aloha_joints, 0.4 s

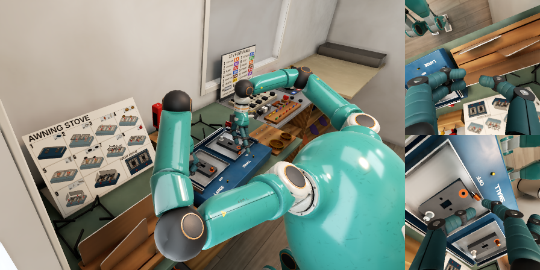R joints 129 48 -80 102 -69 84 98, 444 2 118, -10 9 -99, -95 27 12, 50, tips 0 -2 139, 12 25 150, -12 103 128. L joints 144 120 -83 125 -62 109 115, 331 391 224, 0 0 -100, 25 97 0, 20, tips 0 19 129, 12 -18 131, -12 -18 131. Torso joints 347. Base. Camera -137 725 752, 62 -56 -55, -64 -76 5
[2.511, 2.091, -1.455, 2.184, -1.084, 1.909, 2.009, 0.16, 0.000, 0.019, 0.129, 0.012, -0.018, 0.131, -0.012, -0.018, 0.131, 2.255, 0.834, -1.399, 1.779, -1.206, 1.458, 1.705, 0.39, 0.000, -0.002, 0.139, 0.012, 0.025, 0.150, -0.012, 0.103, 0.128, 0.347, 0.000, 0.000, 0.000]

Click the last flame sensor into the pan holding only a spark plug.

[2.515, 2.090, -1.451, 2.182, -1.082, 1.913, 2.011, 0.16, 0.000, 0.019, 0.129, 0.012, -0.019, 0.131, -0.012, -0.019, 0.131, 2.350, 0.779, -1.454, 1.822, -1.266, 1.477, 1.832, 0.40, 0.000, -0.003, 0.139, 0.012, 0.026, 0.150, -0.012, 0.105, 0.127, 0.346, 0.000, 0.000, 0.000]
